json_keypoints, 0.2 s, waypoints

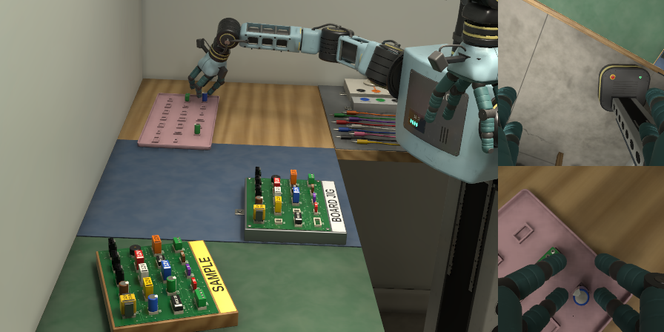R 336 -784 41, 15 -47 -87, -95 -30 -1, 24, tips 19 -20 131, 19 20 131, -19 20 131, -19 -20 131. L 403 401 355, 0 0 -100, 0 -100 0, 112, tips 19 66 131, 19 -66 131, -19 -66 131, -19 66 131. Base. Camera 1200 1217 755, -42 -81 -40, -90 44 5
{"right": {"points": [318.1, -727.6, 145.8, 357.5, -777.4, 41.6, 315.3, -790.6, 41.3], "thumb": [18.7, -20.4, 131.0], "index": [18.6, 20.1, 130.8], "middle": [-18.6, 20.3, 131.1], "ring": [-18.6, -20.4, 131.3]}, "left": {"points": [402.7, 401.0, 475.2, 402.6, 335.2, 355.2, 402.6, 466.9, 355.2], "thumb": [18.6, 66.1, 131.1], "index": [18.6, -66.1, 131.0], "middle": [-18.6, -66.1, 131.0], "ring": [-18.6, 66.1, 131.0]}, "base": [0.0, 0.0, 0.000]}

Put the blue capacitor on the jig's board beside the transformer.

{"right": {"points": [318.1, -727.7, 145.2, 356.5, -777.8, 41.0, 316.6, -790.3, 40.7], "thumb": [18.7, -17.8, 131.1], "index": [18.6, 18.1, 130.9], "middle": [-18.6, 17.8, 131.0], "ring": [-18.6, -17.4, 131.3]}, "left": {"points": [402.7, 401.1, 475.2, 402.5, 335.3, 355.2, 402.6, 467.0, 355.2]}, "base": [-0.1, 0.0, 0.000]}
